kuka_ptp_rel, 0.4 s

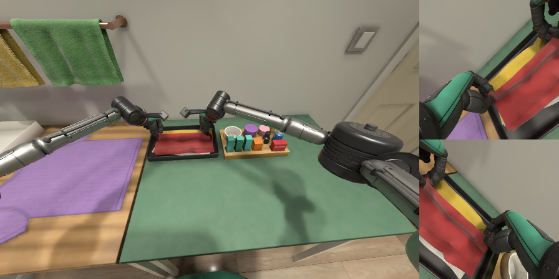R joints 80 23 -82 74 48 -60 48, 650 -38 837, -1 0 -100, 98 18 -1, 0, tips 16 43 122, 23 57 125, 5 54 123, -10 43 56, -22 42 51. L joints 76 39 -76 80 52 -56 36, 649 169 830, -1 1 -100, -99 17 1, 0, tips 16 -44 122, 24 -57 125, 6 -54 124, -10 -43 56, -22 -42 51. Torso joints 226. Base. Head -5 36. Camera 150 -8 1280, 71 -7 -70, -9 -100 1

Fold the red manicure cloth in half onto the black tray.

R: PTP_REL {A1 -0.37, A2 -1.10, A3 0.00, A4 -2.47, A5 0.10, A6 1.18, A7 -1.01}
L: PTP_REL {A1 -0.14, A2 -1.44, A3 0.01, A4 -2.68, A5 0.21, A6 0.94, A7 -1.13}
